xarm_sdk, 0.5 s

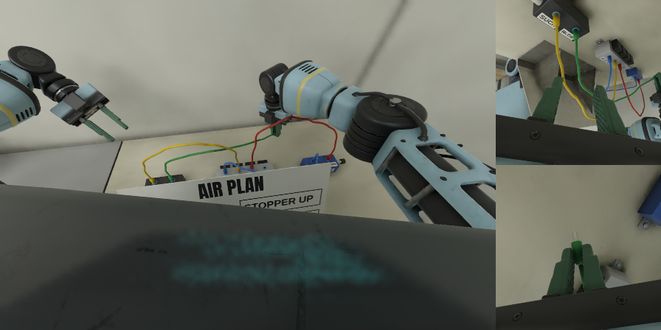R 580 -57 109, -2 -15 -99, -56 -81 14, 12. L 410 422 232, -26 -68 -68, 81 -54 23, 39. Base. Head 6 55. Camera 95 7 573, 56 6 -82, 10 -100 0
right.set_servo_cartesian([580.3, -56.8, 109.0, 171.9, -4.0, -34.2])
right.set_gripper_position(94)
left.set_servo_cartesian([409.6, 421.6, 232.1, 161.6, 44.0, 43.4])
left.set_gripper_position(299)
base.move(0.0, 0.0, 0.0)
head.move(5.6, 55.4)

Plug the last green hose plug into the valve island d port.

right.set_servo_cartesian([524.0, -36.2, 123.3, 172.2, 18.5, -34.5])
right.set_gripper_position(3)
left.set_servo_cartesian([409.6, 421.6, 232.4, 161.6, 44.0, 43.4])
